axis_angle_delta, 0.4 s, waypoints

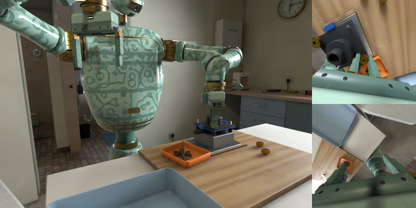R 413 -190 337, 0 0 -100, -64 -77 0, 110. L 441 200 119, 1 0 -100, 82 -57 1, 24. Base. Camera 946 -285 309, -88 44 -17, 45 89 -2

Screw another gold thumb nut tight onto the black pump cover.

right position: 0.0 0.0 0.0
left position: 0.0 0.0 0.0; rotation: 0.00 0.00 -1.00 46.1; gripper: 1.6
base: 0.0 0.0 0.0
